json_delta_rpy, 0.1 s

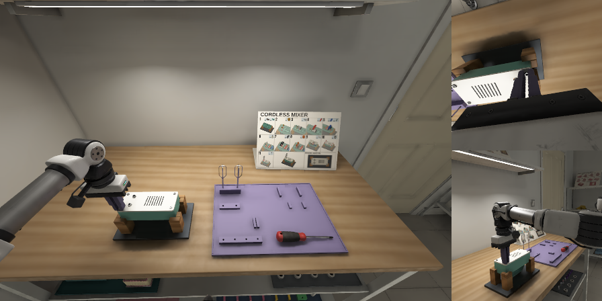R 673 240 142, 0 0 -100, 19 98 0, 7. Base. Camera 255 -21 627, 78 -19 -60, -24 -97 0

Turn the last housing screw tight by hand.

{"arm": {"grip": 0.20}}
